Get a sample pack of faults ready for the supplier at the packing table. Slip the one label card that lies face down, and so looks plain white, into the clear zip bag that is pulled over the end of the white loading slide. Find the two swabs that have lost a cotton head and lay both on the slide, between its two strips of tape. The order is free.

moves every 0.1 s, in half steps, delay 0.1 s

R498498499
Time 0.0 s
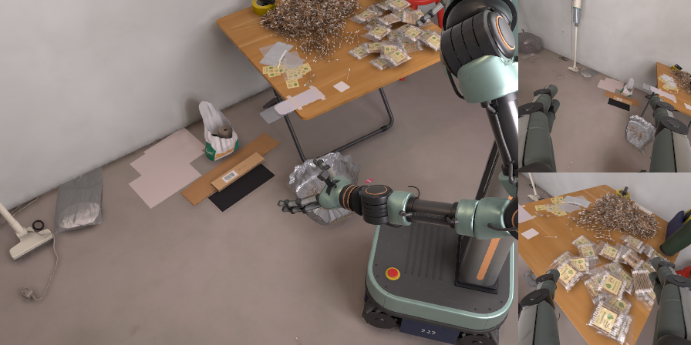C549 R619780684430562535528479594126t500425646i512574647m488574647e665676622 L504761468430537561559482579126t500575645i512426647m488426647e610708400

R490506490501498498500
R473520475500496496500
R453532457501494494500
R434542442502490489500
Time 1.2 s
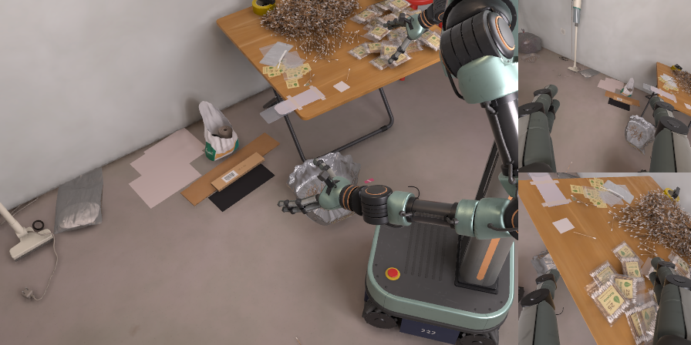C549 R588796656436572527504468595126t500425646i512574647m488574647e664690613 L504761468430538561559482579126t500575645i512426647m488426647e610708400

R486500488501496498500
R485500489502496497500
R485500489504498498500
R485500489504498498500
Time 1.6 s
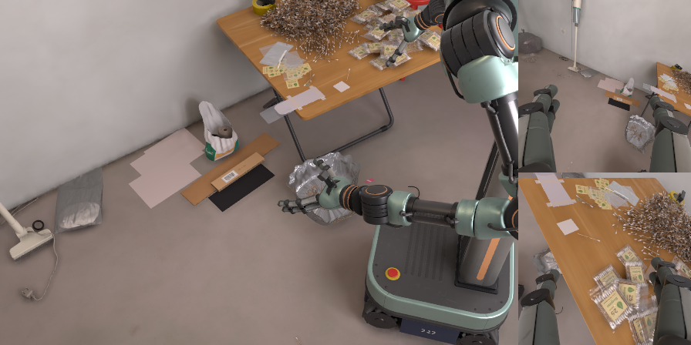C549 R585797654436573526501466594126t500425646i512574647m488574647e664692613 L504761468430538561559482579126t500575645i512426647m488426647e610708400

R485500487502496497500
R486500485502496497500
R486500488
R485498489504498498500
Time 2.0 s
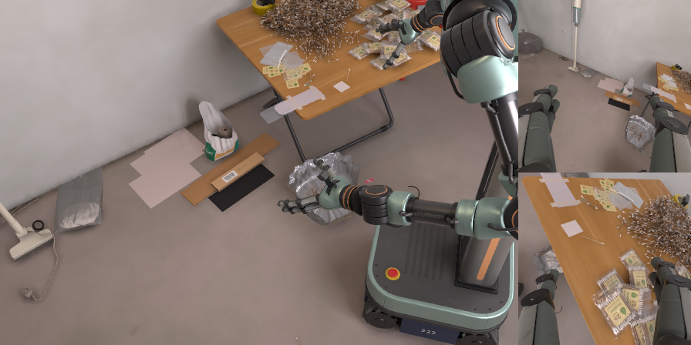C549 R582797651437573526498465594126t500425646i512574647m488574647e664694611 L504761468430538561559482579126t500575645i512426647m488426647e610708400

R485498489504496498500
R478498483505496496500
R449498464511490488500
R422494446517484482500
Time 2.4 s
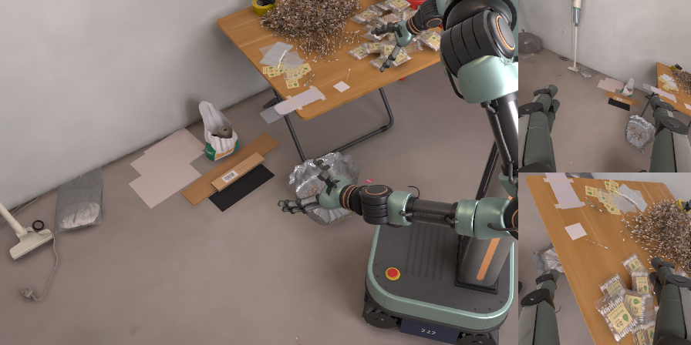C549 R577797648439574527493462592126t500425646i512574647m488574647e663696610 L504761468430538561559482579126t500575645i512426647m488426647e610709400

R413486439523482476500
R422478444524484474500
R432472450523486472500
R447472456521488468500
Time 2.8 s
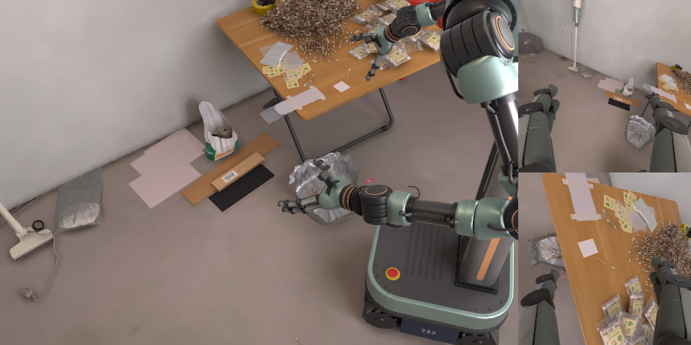C549 R560794635448579533475449582126t500425646i512574647m488574647e658708601 L503761468430538561559482579126t500575645i512426647m488426647e610708400

R459470458516492468500 L500498500
R472472461513496469500
R483476465508498470500
R493482473505498475500
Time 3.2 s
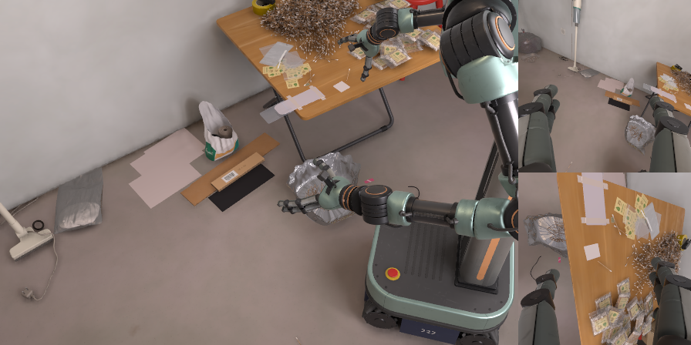C549 R552788626466585541458447574126t500425646i512574647m488574647e649719588 L503761468430538561559482579126t500575645i512426647m488426647e610708400

R497490485
R500496496500500496500
hold
hold
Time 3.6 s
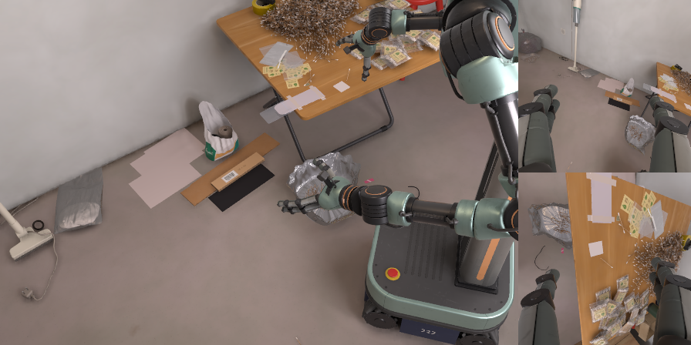C549 R552786624473587542453450573126t500425646i512574647m488574647e644723583 L503761468430538561559482579126t500575645i512426647m488426647e610708400

hold
R501506498e503506499 L501506498e500506500
R503518499e501518498 L500518500e500518500
R503530499e502532501 L500530500e500532500
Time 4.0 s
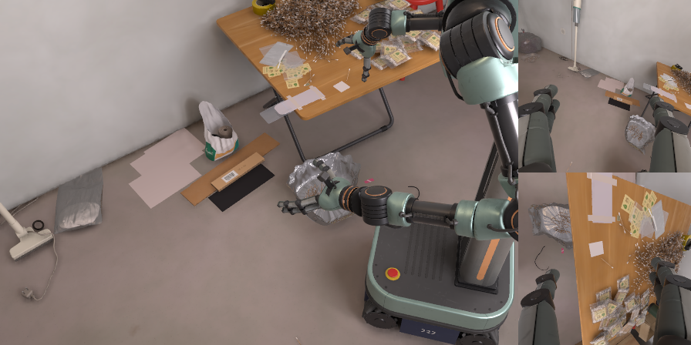C549 R552787623473587542453450573126t500425646i512574647m488574647e644723582 L503762468430538561559482579126t500575645i512426647m488426647e610709400

R500540500e500540500 L502540501e500540500
R500550500e498544496 L503548499e501546505
R500550500e498542496 L501550498e500546507
R500544500e498542499 L500544500e501544503
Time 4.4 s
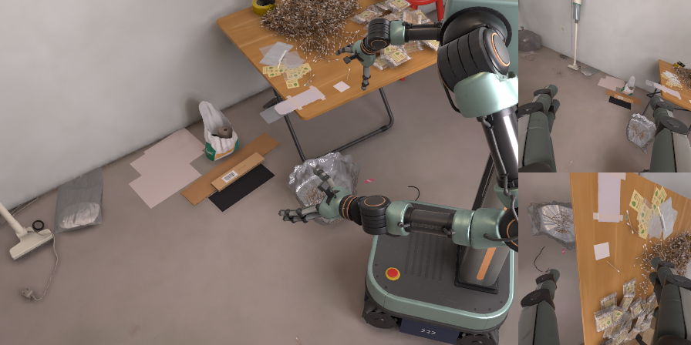C549 R552798623473587542453450573126t500425646i512574647m488574647e644731582 L503772468430537561559482579126t500575645i512426647m488426647e610717401

R500538500e502542501 L500540500e500542500
R500538500e502540501 L503538499e499540497
R502542501e502542501 L503542499e501542498
R500542500e500542500 L500542500e500542500
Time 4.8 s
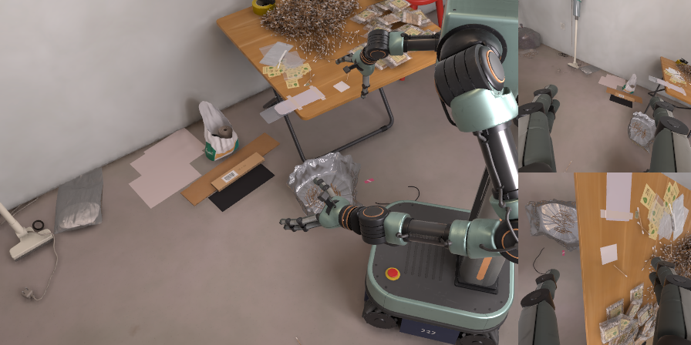C549 R552807623473587542453450573126t500425646i512574647m488574647e644741582 L503781468430537561559482579126t500575645i512426647m488426647e610727401

R500540500e500540500 L500540500e500542500
R500538500e500540500 L501538498e500538500
R500538500e502540501 L501538498e501538498
R500536500e502540501 L500538500e499540497
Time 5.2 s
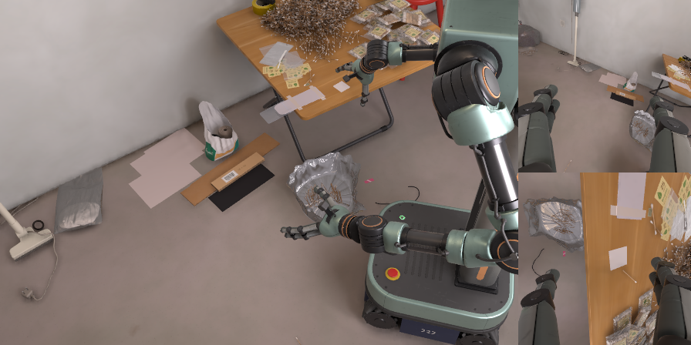C549 R552816624473587542453450573126t500425646i512574647m488574647e644750582 L503790468430537561559482579126t500575645i512426647m488426647e610736402

R500538500e502540501 L502538501e500540500
R502538501e502540501 L502538501e500540500
R503538499e502540501 L500538500e500540500
R501534498e502540501 L500534500e499538495
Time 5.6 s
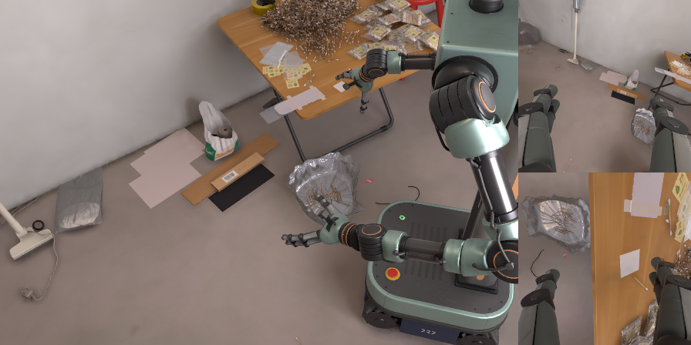C549 R552824624473587542453450573126t500425646i512574647m488574647e644758582 L503799468430538561559482579126t500575645i512426647m488426647e610745401

R500524500e502536504 L501524498e497530489
R500510500e502520504 L501512498e498516492
hold
hold
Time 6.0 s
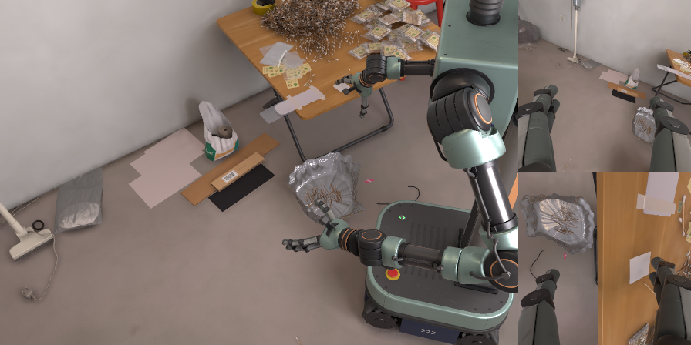C549 R552829623473587542453450573126t500425646i512574647m488574647e644766583 L503804468430538561559482579126t500575645i512426647m488426647e610751400

hold
hold
hold
R502504501
R502508501
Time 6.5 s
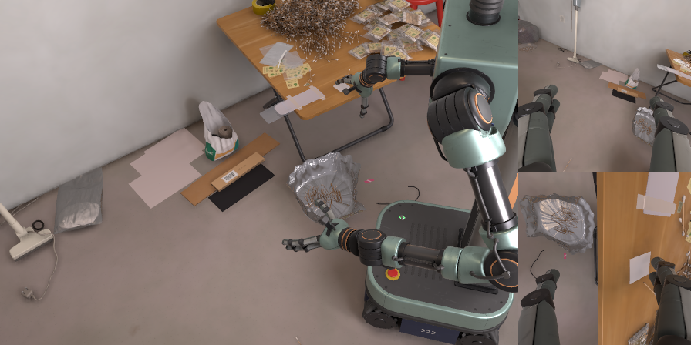C549 R552829623473587542453450573126t500425646i512574647m488574647e644765583 L503804468430538561559482579126t500575645i512426647m488426647e610751400

R502510501
R503510502
R502510501
R502508501
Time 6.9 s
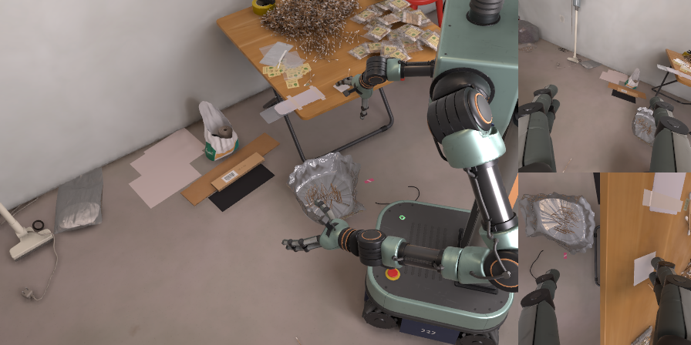C549 R552831624473587542453450573126t500425646i512574647m488574647e644766582 L503804468430538561559482579126t500575645i512426647m488426647e610751400

R500506500
R500506500
R500506500
R502506501
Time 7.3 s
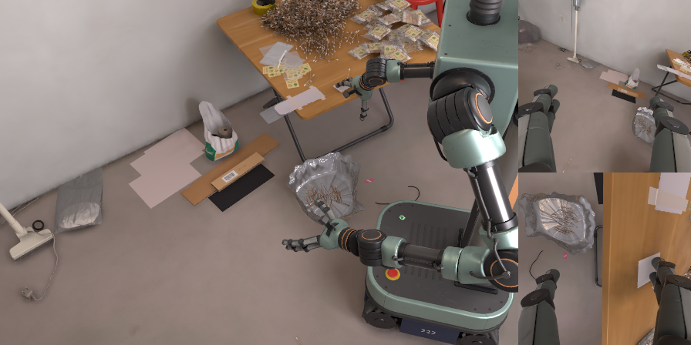C549 R552833624473587542453450573126t500425646i512574646m488575646e643766582 L503804468430538561559482579126t500575645i512426647m488426647e610751400

R502498501
hold
hold
R500498500
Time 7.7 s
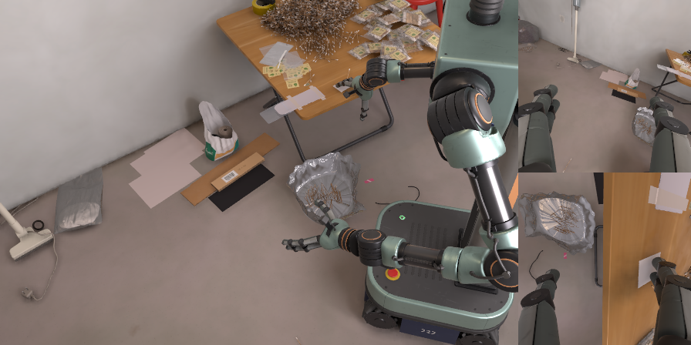C549 R552833624473587542453450573126t500425646i512575646m488575646e644766582 L503804468430538561559482579126t500575645i512426647m488426647e610751400

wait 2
R500500500
R500504500
R502506497500502500500
R504504489
R509502480499504502500m500498501
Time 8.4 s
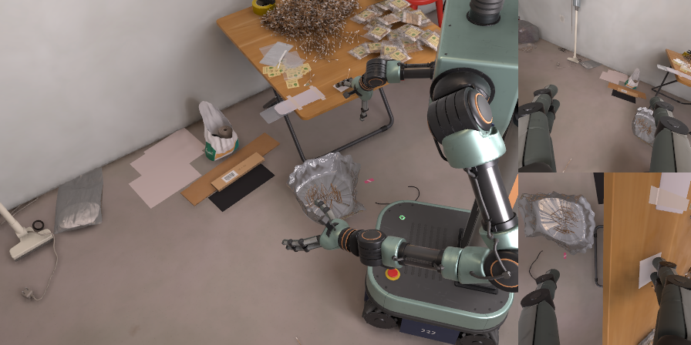C549 R552833624473586542453450573126t500425646i512575646m488576646e643766581 L503804468430537561559482579126t500575645i512426647m488426647e610751400

R512502470497508501500i500497501
R514502467498510499500m500497501
R513502466498508499500m500496502
R514502464500508500500i500496502m500495502
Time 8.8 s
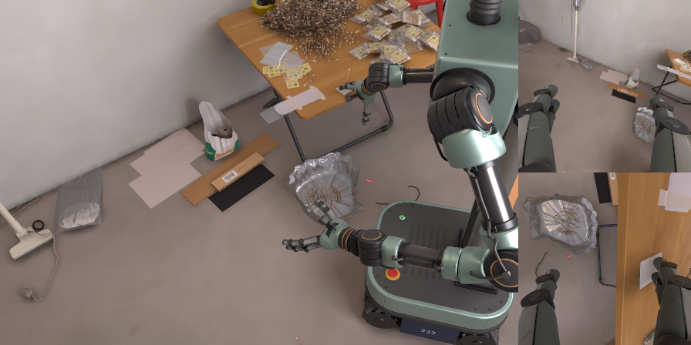C549 R554833618475586543457450575126t500425646i512576646m488576646e645767575 L503804468430537561559482579126t500575645i512426647m488426647e610751400

R514502464500510500500
R512502468498508499500m500495502
R508504477498506499500i500496502m500495502
R507504483498504499500i500496502m500495502
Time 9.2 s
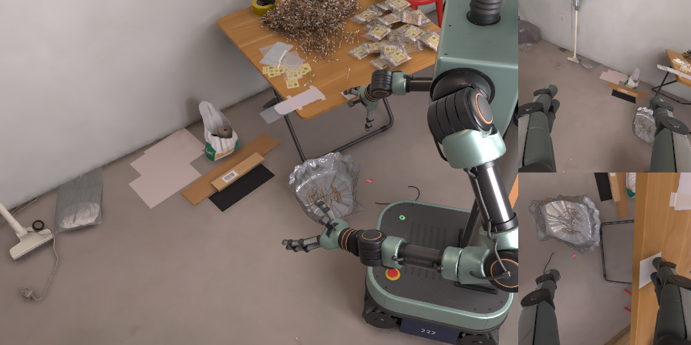C549 R557833611477586545462449577126t500425646i512575646m488575646e646767565 L503804468430537561559482579126t500575645i512426647m488426647e610751400

R506502490i500495502
Rm500494502
R502504497i500494502m500494502
R501494498m500494502
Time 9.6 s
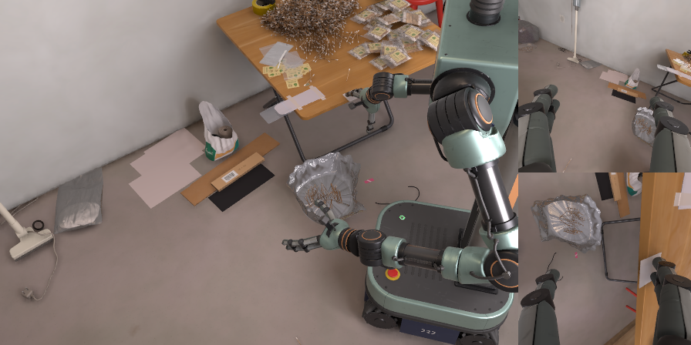C549 R558833609478586546463449578126t500425646i512575647m488575646e646767562 L503804468430537561559482579126t500575645i512426647m488426647e610751400

R503480499
R502478501i500496501
R500486500i500502499m500502499
Ri500504499m500504499
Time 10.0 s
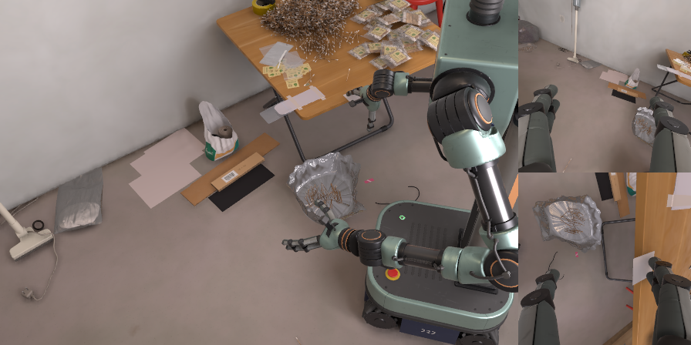C549 R558830609478586545463450578126t500425646i512570648m488570648e647767563 L503804468430537561559482579126t500575645i512426647m488426647e610751400

hold
Ri500502499
R500498500502500501500t500508500i500492500m500492500
R499498502507500504500t500512500i500488500m500488500
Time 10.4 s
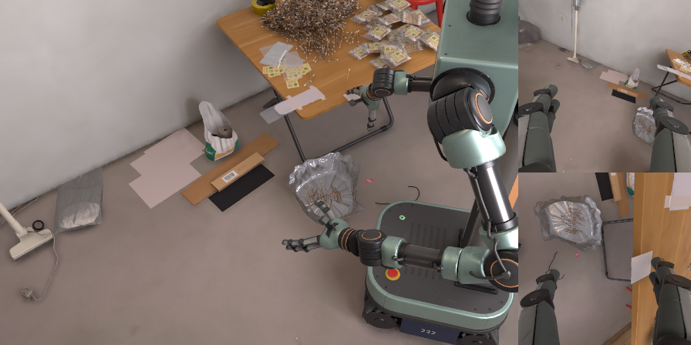C549 R558830609478586545463450578126t500425646i512573647m488574647e647767563 L503804468430538561559482579126t500575645i512426647m488426647e610751400

R501498503510500506500t500511499i500489499
R502496501514498508500t500509499i500490499m500491499
R502496501517498507500t500507499i500490499m500490499
R501496503518498508500t500506500i500488500m500489500
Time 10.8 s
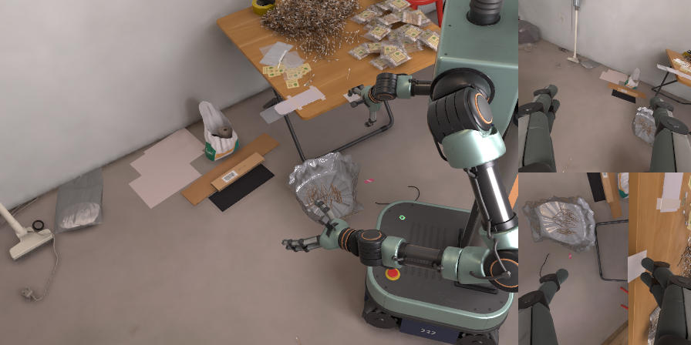C549 R558829609474581552465442573102t500439645i512558647m488559647e648766559 L503804468430538561559482579126t500575645i512426647m488426647e610751400

R501498503517498510500t500506500i500488500m500488500
R501498503517498510500t500506500i500487500m500488500
R501496503518500508500t500508500i500488500m500488500
R501496503518500508500t500508500i500488500m500488500
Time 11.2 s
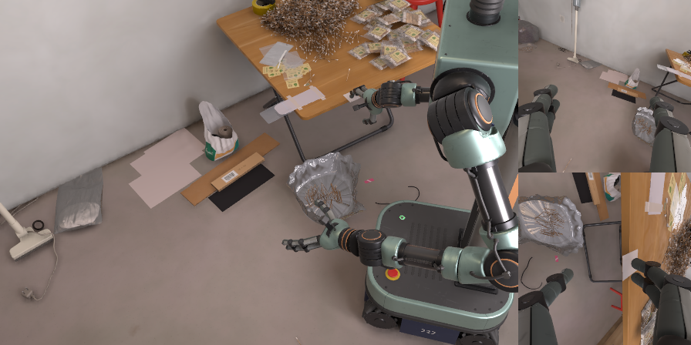C549 R558828610468571562469430564080t500447645i512544646m488545647e650765553 L503804468430537561559482579126t500575645i512426647m488426647e610751400

R501496503517498510500t500509500i500488500m500488500
R501498503517498510500t500509500i500488500m500488500
R501498503517498507500t500509500i500488500m500488500
R501498503517498507500t500512500i500488500m500488500
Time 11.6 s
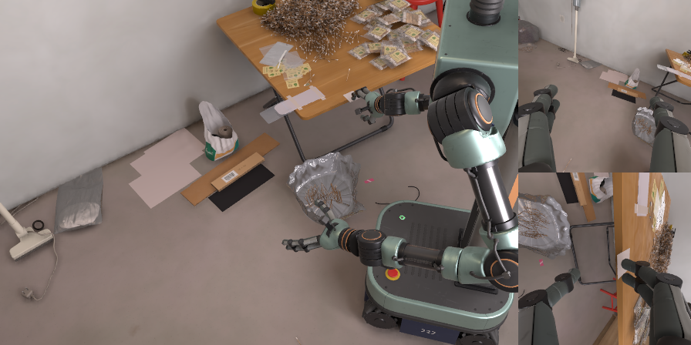C549 R558827611463561570473420554056t500457645i512530647m488531647e651764548 L503804468430537561559482579126t500575645i512426647m488426647e610751400

R501498503518500508500t500512500i500488500m500488500
R501498503518500508500t500512500i500495500m500489500
R500496504518498508500t500512500i500495500m500494500
R500498504518498508500t500512500i500496500m500496500
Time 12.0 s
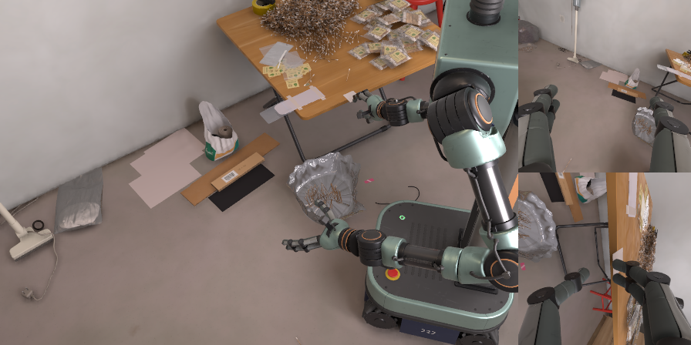C549 R558827611459548577478412543030t500471645i512519647m488518647e650764546 L503804468430537561559482579126t500575645i512426647m488426647e610751400

R501498503517498507500i500499500m500499500
R499498502512500507500t500504498i500494498m500494498
R500498500509500505500t500502500i500499500m500499500
R500498500507500504500t500504499i500497499m500497499
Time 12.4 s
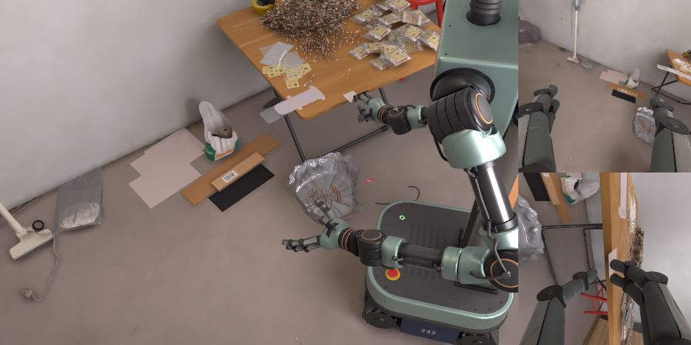C549 R557826612456537582483407533016t500481644i512515646m488514646e649764545 L503804468430537561559482579126t500575645i512426647m488426647e610751400

Rt500509497i500494498m500494498
R501500503502500501500t500501501i500501501m500502501
Rt500500501i500499500m500500499
Rt500497502i500504501m500504501
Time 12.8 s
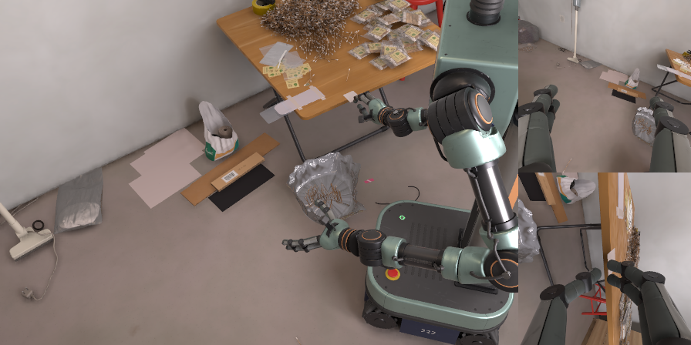C549 R558826612455534582484406530009t500486644i512512646m488512646e649764545 L503804468430537561559482579126t500575645i512426647m488426647e610751400

hold
R498498503i500502501
R494498510501498498500
R491498516
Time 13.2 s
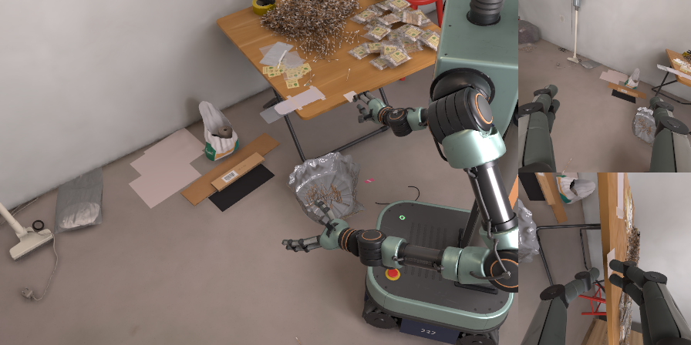C549 R557826613455534582484406530013t500484645i512515646m488514646e649764545 L503804468430537561559482579126t500575645i512426647m488426647e610751400

R491500520
R490500522
R491498520
R494498515
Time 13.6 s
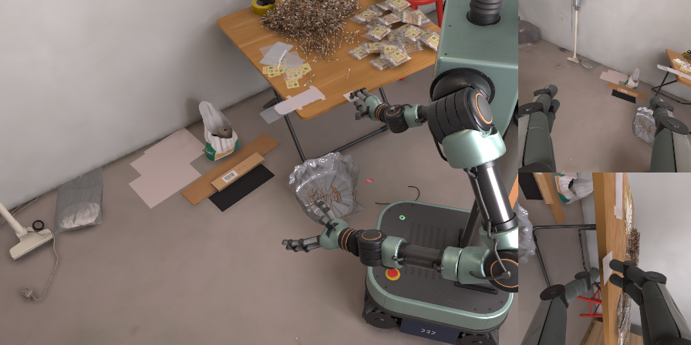C549 R555826617455534582483406530013t500484645i512515647m488514646e647766549 L503804468430537561559482579126t500575645i512426647m488426647e610751400

R497498510
R497496505
R498494503
R499492502
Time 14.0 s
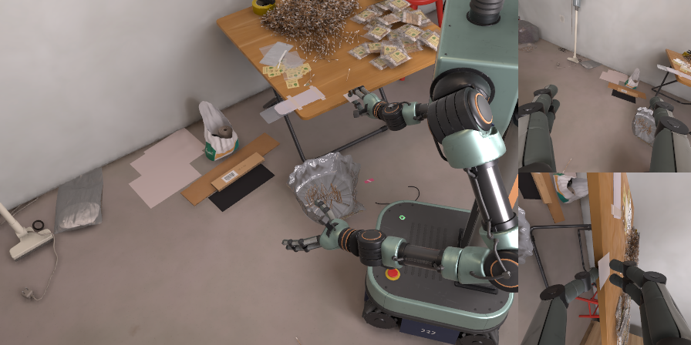C549 R554825619455534582483406530013t500484645i512515647m488514646e647766551 L503804468430537561559482579126t500575645i512426647m488426647e610751400

R501492503
R500492500
R500490500
R500492500
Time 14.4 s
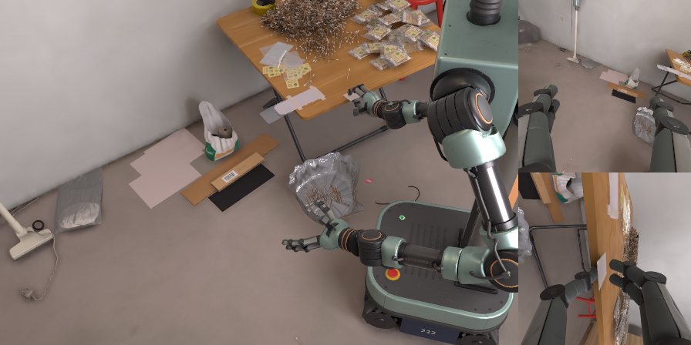C549 R554824619455534582483406530013t500484645i512515647m488514646e647766551 L503804468430537561559482579126t500575645i512426647m488426647e610751400

hold
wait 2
Rt500505501i500495500m500495501
hold
Rm500496500
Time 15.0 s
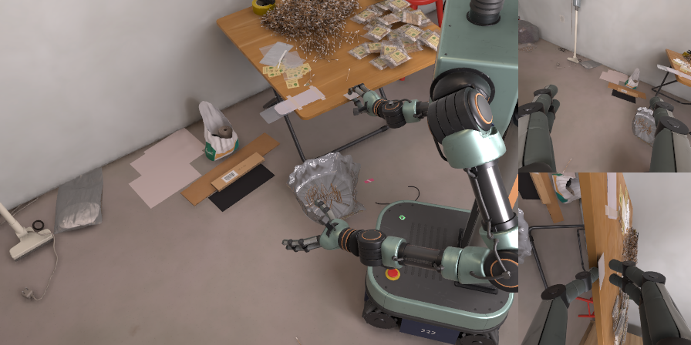C549 R554823619455534582483406530010t500486646i512513647m488513647e648766551 L503804468430537561559482579126t500575645i512426647m488426647e610751400

Rt500502500
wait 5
Rt500502500i500496499m500497499
hold
Rm500497499
hold
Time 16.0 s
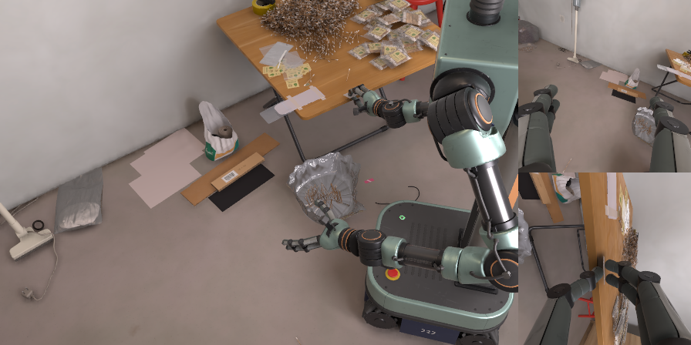C549 R554823619455534582483406530001t500490646i512508646m488508646e648766551 L503804468430537561559482579126t500575645i512426647m488426647e610751400

hold
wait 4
R494486503491500495500
R486472504479502488500
R476464505471500486500
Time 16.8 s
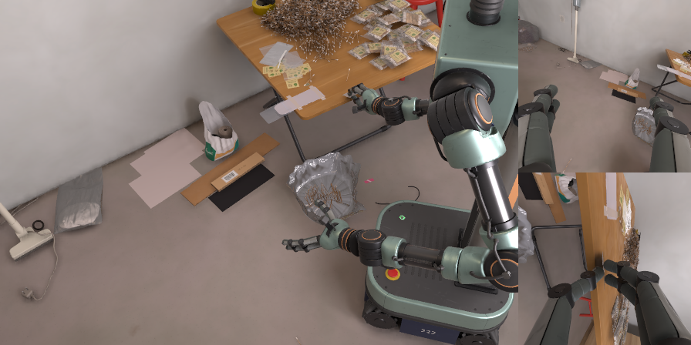C549 R553821619456539581480408534000t500491646i512507646m488507646e648766551 L503804468430537561559482579126t500575645i512426647m488426647e610751400

R466464506468498484500
R462466506466496483500
R453468505465486480500
R440468507464476475500
